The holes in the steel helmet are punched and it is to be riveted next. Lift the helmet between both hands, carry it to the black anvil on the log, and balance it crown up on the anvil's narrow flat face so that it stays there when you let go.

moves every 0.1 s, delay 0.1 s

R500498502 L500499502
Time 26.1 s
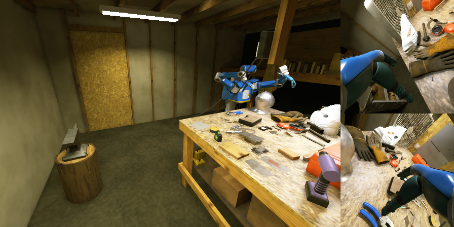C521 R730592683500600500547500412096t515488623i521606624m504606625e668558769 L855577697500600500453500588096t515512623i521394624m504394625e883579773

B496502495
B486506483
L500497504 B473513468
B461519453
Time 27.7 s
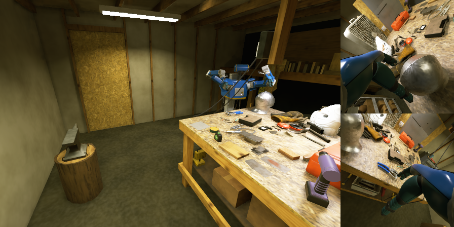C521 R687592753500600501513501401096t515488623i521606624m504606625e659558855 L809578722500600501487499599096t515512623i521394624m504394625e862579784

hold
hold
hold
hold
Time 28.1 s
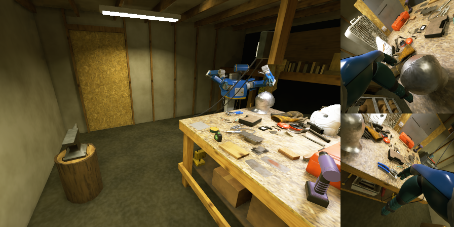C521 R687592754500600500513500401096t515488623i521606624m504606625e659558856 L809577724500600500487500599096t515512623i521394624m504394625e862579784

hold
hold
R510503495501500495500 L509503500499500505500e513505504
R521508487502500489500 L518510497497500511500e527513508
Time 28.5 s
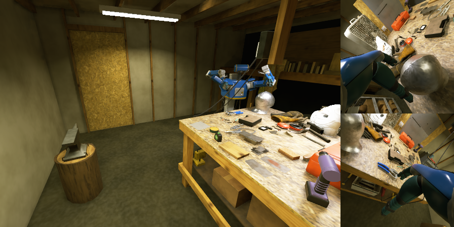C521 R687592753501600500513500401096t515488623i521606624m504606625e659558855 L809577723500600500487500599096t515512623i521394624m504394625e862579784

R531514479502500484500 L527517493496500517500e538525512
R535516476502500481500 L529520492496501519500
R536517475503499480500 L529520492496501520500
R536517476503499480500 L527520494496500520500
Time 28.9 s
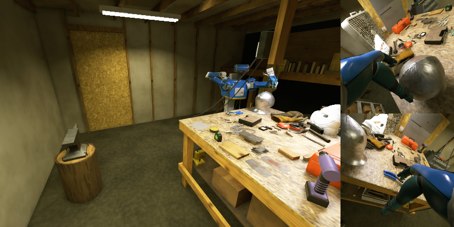C521 R700598745523597504514501401096t515488623i521606624m504606625e656562846 L818584720478597495487502599096t515512623i521394624m504394625e875588788

R535517476503500480500 L525520495496500520500
R535518476502500480500 L523520495496500520500
R536518476502500480500 L522520495496501520500
R536518475502500480500 L521521495496501520500
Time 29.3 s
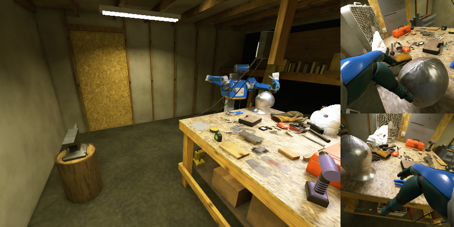C521 R714605735548587508515501401096t515488623i521606624m504606625e652572832 L826592717452587490486504599096t515512623i521394624m504394625e886604795

R536518475503500479500 L519522496496500521500
R536518475503500480500 L518522496496500520500
R536519476503500480500 L516522497496500520500
R537519476502500480500 L514522498495500520500
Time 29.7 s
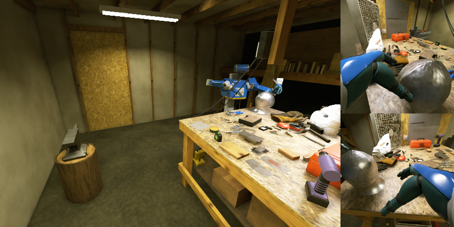C521 R730612724570570512515501401096t515488623i521606624m504606625e652585818 L833601715430570486486505599096t515512623i521394624m504394625e891620803

R536519476502500480500 L512522498495500520500
R537519476503500480500 L511522499496501520500
R537519476503500480500 L510522498496501520500
R537519475503500480500e523546470 L508522499496500520500
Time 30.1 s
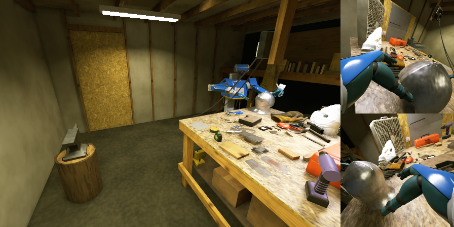C521 R745619714587547515516501401096t515488623i521606624m504606625e656601805 L837609714414547483485507599096t515512623i521394624m504394625e891636811

R536519475502500480500 L506522499496500520500
R536518476502500480500 L504522500496500520500
R532517480502500483500 L503519501496500517500
R525513485502501487500 L502515501497500514500
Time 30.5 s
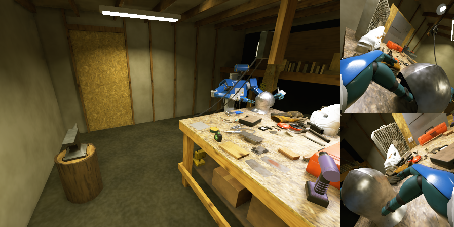C521 R760626704596522517517500402096t515488623i521606624m504606625e667621793 L839617713404521481483508598096t515512623i521394624m504394625e885650817

R515506493501501492500 L500507502
hold
R500498501
L500499502500500500500
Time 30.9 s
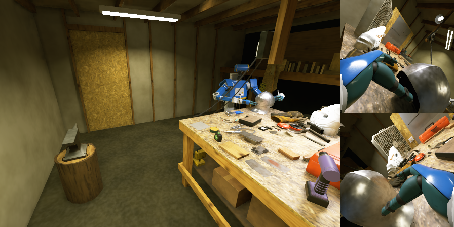C521 R765629701598512517517500401096t515488623i521606624m504606625e674631790 L839620713403512481482509598096t515512623i521394624m504394625e880656820

L500499501
hold
hold
R500496502 L500497502
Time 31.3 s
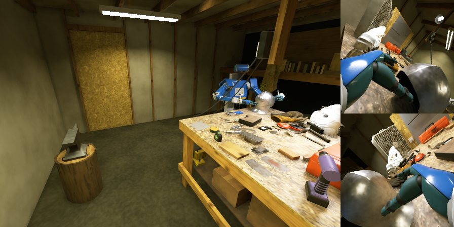C521 R765629701598512517517500401096t515488623i521606624m504606625e674631790 L839620713403512481482509598096t515512623i521394624m504394625e880656820

hold
hold
L500498501
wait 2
R512499503 L491499501
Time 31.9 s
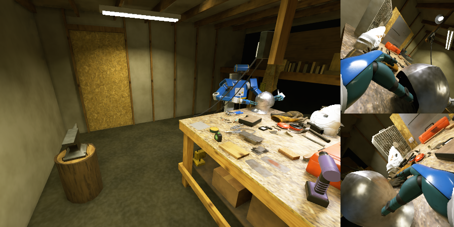C521 R765628701598512517517500401096t515488623i521606624m504606625e674630790 L839619713403512481482509598096t515512623i521394624m504394625e880656820

R524499505 L483499500
R532499506500499500500 L478499499
R530499505 L479499499
R527499505500499500500 L479500500
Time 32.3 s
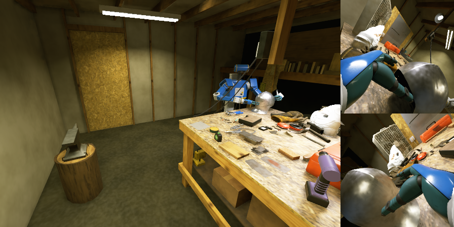C521 R772629702598512517517500401096t515488623i521606624m504606625e676630788 L834620712403512481482509598096t515512623i521394624m504394625e879657819

R523498505500498500500e509497492 L479498500500502500500
R521498507500497500500e510497491 L478498501500503500500
R520498507500497500500 L477499500500504500500t500496501
R517499507500497500500t502506502 L480500501
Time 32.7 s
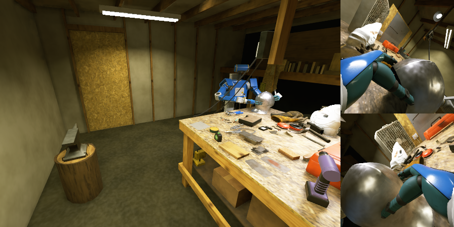C521 R781629704597512519519500402096t514483621i521609623m504607625e680629785 L827619712402512483483508598096t515518621i521393624m504390624e876657817

Rt503510504i501494503 Lt500489504m500508502
Rt503514505i501492503m501495501 Lt500486505i500506502m500511503
Rt504516506i501490504 Lt500483506m500513503
Rt504519507i501489505m501493502 Lt500480507i499508503m500514504
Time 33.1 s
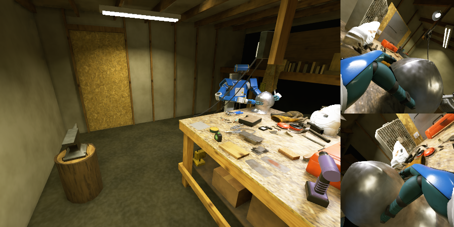C521 R783629704597513520521500402096t513477619i521612621m504610624e681629784 L825619712402512484485509598096t515523619i522390622m504386623e876657816

R510497506t503519507i500488505 Li499510504m500512503
R510495506t502518506i500489504 L487499502t500482507i499509504m500511503
R510491507t502517506 L487494502t500483506
R510484507 L487488502
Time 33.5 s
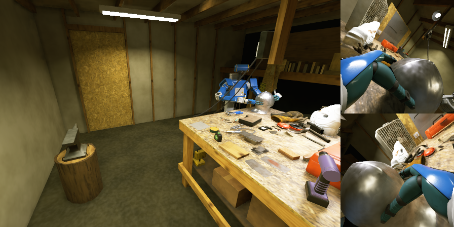C521 R783629704597513520521501402096t512478619i520612622m504610624e681629784 L825619712402512484485509598096t515523619i522390623m504386623e876657816

R510476506 L488480502
R510468507 L489473503
R508462505 L487470502
R503461502 L483471499
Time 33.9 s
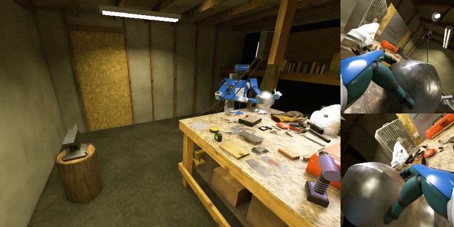C521 R783625703597513520520501402096t505478618i518612621m502611624e679625783 L824614711402512484485508598096t514522619i521393624m504387623e877654814

R495465496 L476475492
R487472489 L468482485
R481478484e507495493 L462487481
R479480483e508494492 L460489479
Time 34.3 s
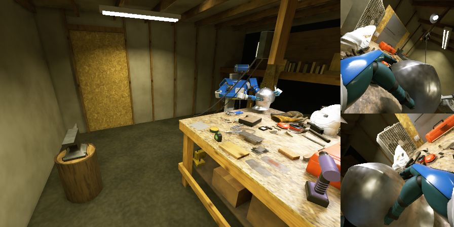C521 R778614700597514520520501402096t504478617i518612621m502611624e679620782 L819603708402512484485509598096t514522619i521394624m504388624e875648807

R479479483 L460489479
R480479483 L460488480
R483480486 L464490483
R489482490 L469492487
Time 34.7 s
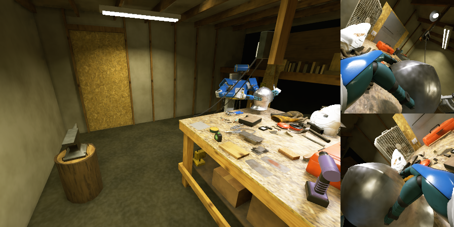C521 R766611690597513520520501402096t504478617i518612621m502611624e680618780 L807599698402512484485508598096t514522619i521394624m504388624e868643798

R497485496 L478495493
R505487502 L485496499
hold
hold
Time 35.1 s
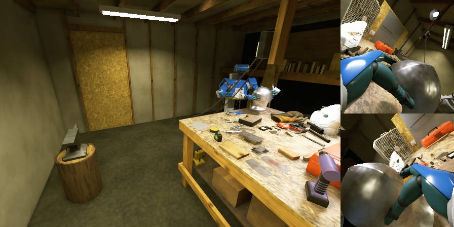C521 R760609685597513520520501402096t504478617i518612621m502611624e683617778 L801597693402512484485508598096t514522619i521394624m504388624e863639794

hold
R510489507
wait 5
B499499501
B496496503
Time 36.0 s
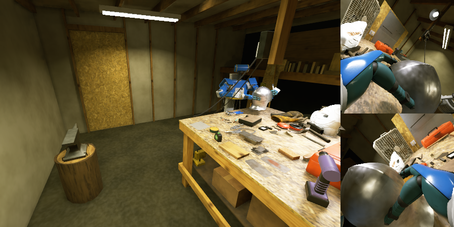C521 R760609685597513520520501402096t504478617i518612621m502611624e683617778 L801597693402512484485509598096t514522619i521394624m504388624e863639794

B493492505
B490488507
B487485509
B484481511
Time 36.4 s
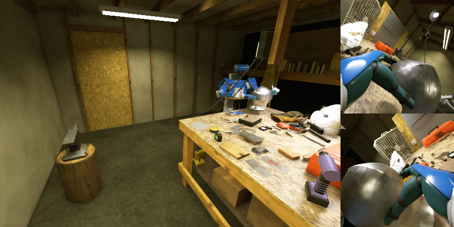C521 R760609687597514521521501402096t504478617i518612621m502611624e680617779 L801597696402512482483508598096t514522619i521394624m504388624e861639797

B482478513
B479475516
B476472518
B473468519
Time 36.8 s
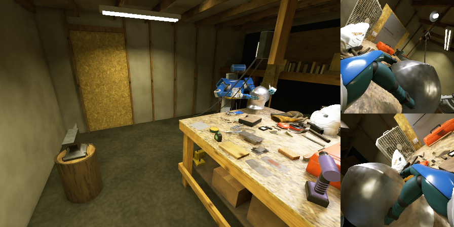C521 R757609692596514524525501403096t504478617i518612621m502611624e674617782 L798597702403512479480509598096t514522619i521394624m504388624e854639807

B471465521
B468463523
B466460525
B464457527
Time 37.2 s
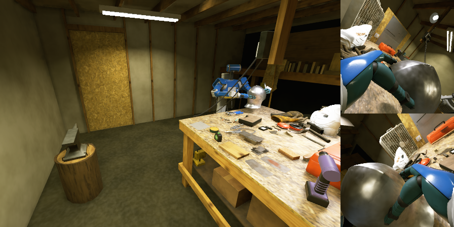C521 R752609702594514531531501405096t504478617i518612621m502611624e664617785 L792597714405512473474509596096t514522619i521394624m504388624e842639821

B463455528
B460452529
B459450530
B457448531
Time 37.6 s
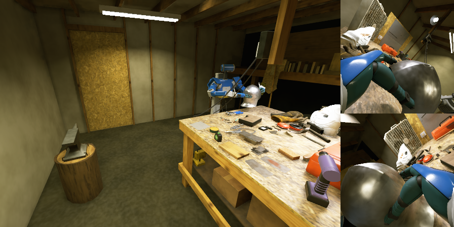C521 R746609712592514538538501407096t504478617i518612621m502611624e650617789 L785597727407512466467509594096t514522619i521394624m504388624e825639840

B456447533
B455445534
B454444534
B453442535
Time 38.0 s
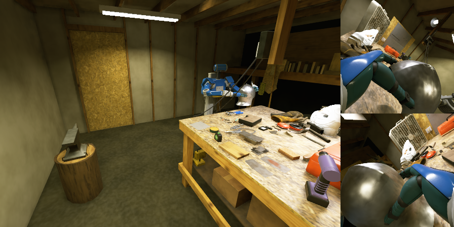C521 R736608724588513546546501411096t504478617i518612621m502611624e634617792 L774597743410512457458509590096t514522619i521394624m504388624e803639859

B452441536
B452441536
B451441536
B451440536
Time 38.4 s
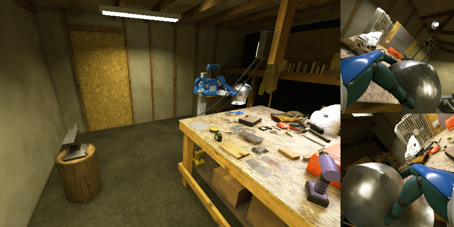C521 R723608738582514556556501417096t504478617i518612621m502611624e616617793 L758597761416512447448509585096t514522619i521394624m504388624e776639878

B451440536
B451440536
B452441536
B453442536
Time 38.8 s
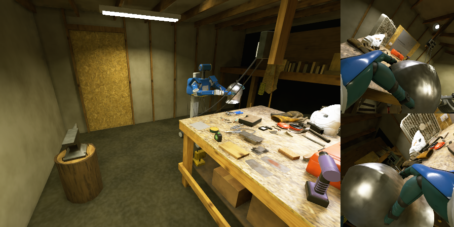C521 R709609750575514565565501424096t504478617i518612621m502611624e596617793 L741597776422512438439509579096t514522619i521394624m504388624e747639894

B453442535
B453444534
B454445534
B456446533
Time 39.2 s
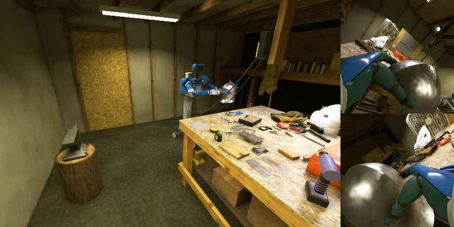C521 R695609759568513572573501431096t504478617i518612621m502611624e578617791 L724597789429512431431509572096t514522619i521394624m504388624e718639907

B457447532
B459450530
B460451530
B463455528
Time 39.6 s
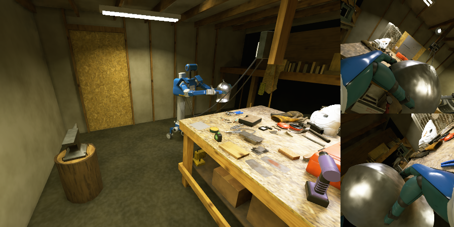C521 R681609766561513578579501438096t504478617i518612621m502611624e562617787 L707597799436512424424509565096t514522619i521394624m504388624e690639916

B463457526
B465459525
B468462524
B471465522
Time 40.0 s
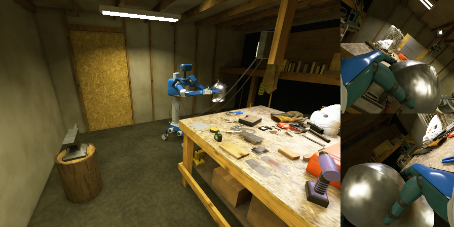C521 R669609771554513583583501445096t504478617i518612621m502611624e549617782 L692597806442512419420509559096t514522619i521394624m504388624e666639921

B473468519
B475470518
B478474516
B481477514
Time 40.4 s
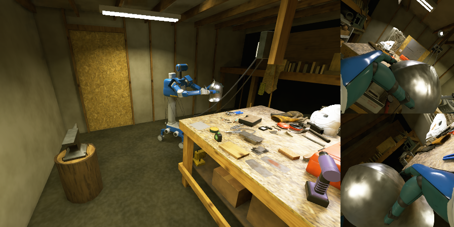C521 R660609775549513586587501450096t504478617i518612621m502611624e539617778 L681597811447512416416509554096t514522619i521394624m504388624e647639924

B484481512
B486484510
B489488508
B492491506
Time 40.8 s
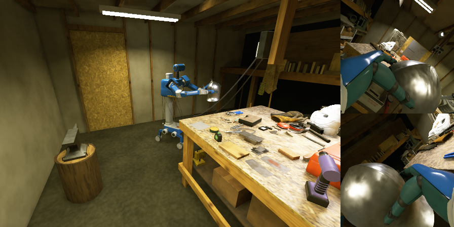C521 R654609776546513588588501453096t504478617i518612621m502611624e533617775 L674597813450512414414509551096t514522619i521394624m504388624e636639925

B496495503
B498498501
B499498500
B499495499
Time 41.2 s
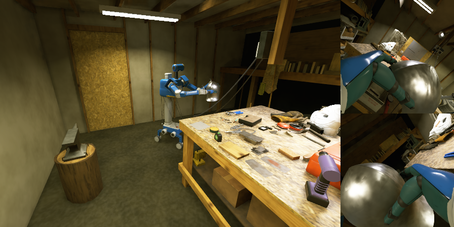C521 R652609777545513588589501454096t504478617i518612621m502611624e532617775 L672597814451512413414509550096t514522619i521394624m504388624e633639925

B498491497
B496488496
B494485496
B493481495
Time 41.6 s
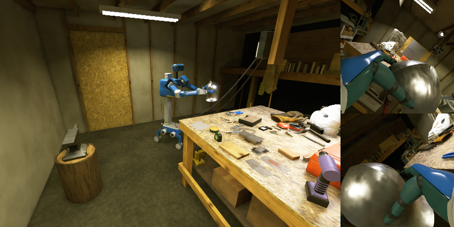C521 R650609774546514588589501454096t504478617i518612621m502611624e528617772 L669597811451512414414508550096t514522619i521394624m504388624e630639922

B492478494
B491475493
B489471492
B488468491
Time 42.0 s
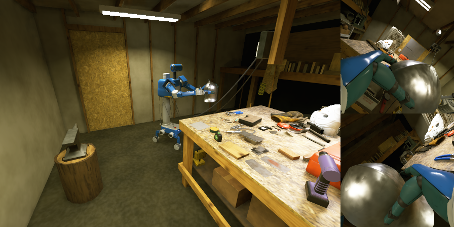C521 R639609766547514587588501452096t504478617i518612621m502611624e518617766 L660597802449512415415509552096t514522619i521394624m504388624e623639914

B487465490
B487462489
B485459489
B484456488
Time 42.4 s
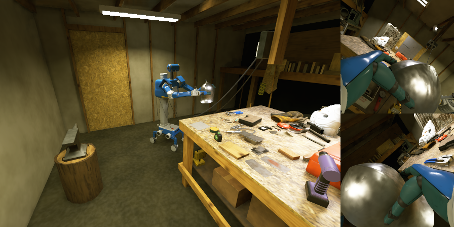C521 R623608753550514586586501450096t504478617i518612621m502611624e502617756 L644597789447512416416509554096t514522619i521394624m504388624e611639901

B483454487
B482451486
B481448486
B480446485
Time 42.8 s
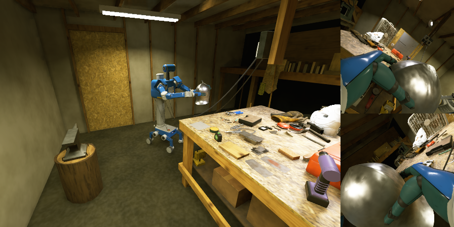C521 R601609736553514584584501446096t504478617i518612621m502611624e480617744 L624597771444512418419508557096t514522619i521394624m504388624e594639885

B479444484
B478442484
B478440484
B477438482
